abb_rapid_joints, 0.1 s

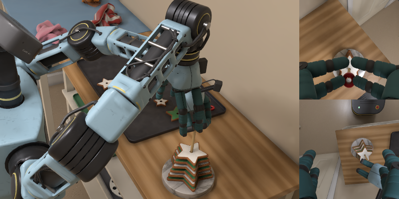R joints -17 145 50 75 140 -115 -60, 398 -259 369, 0 0 -100, 0 100 0, 112, tips 19 -66 131, 19 66 131, -19 66 131, -19 -66 131. L joints 122 -15 -96 49 -73 75 -56, 527 -180 219, 40 -25 -88, -54 -84 0, 1, tips 19 10 106, 19 -8 106, -19 -14 109, -19 14 109. Torso joints 553. Base. Camera 73 -852 912, 31 73 -61, 93 -37 4
T_ROB_R: MoveAbsJ [-16.9,145.1,49.6,75.0,140.5,-115.0,-59.9], vmax, fine, tool0;
T_ROB_R: g_MoveTo 111.7;
T_ROB_R: Set_thumb [18.6,-65.8,131.2];
T_ROB_R: Set_index [18.6,65.7,131.2];
T_ROB_R: Set_middle [-18.6,65.7,131.2];
T_ROB_R: Set_ring [-18.6,-65.7,131.2];
T_ROB_L: MoveAbsJ [121.6,-15.4,-96.5,49.1,-72.8,75.3,-56.3], vmax, fine, tool0;
T_ROB_L: g_MoveTo 1.5;
T_ROB_L: Set_thumb [18.6,9.9,106.2];
T_ROB_L: Set_index [18.6,-7.7,105.5];
T_ROB_L: Set_middle [-18.6,-14.0,109.1];
T_ROB_L: Set_ring [-18.6,13.8,108.8];
Set_torso [553.2];
Set_base [0.0,0.0,0.0];

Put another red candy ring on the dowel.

T_ROB_L: MoveAbsJ [121.6,-14.0,-96.9,52.1,-73.7,73.4,-54.6], vmax, fine, tool0;
T_ROB_L: g_MoveTo 1.1;
T_ROB_L: Set_middle [-18.6,-7.7,105.4];
T_ROB_L: Set_ring [-18.6,7.8,105.4];
Set_base [0.0,-0.1,0.0];
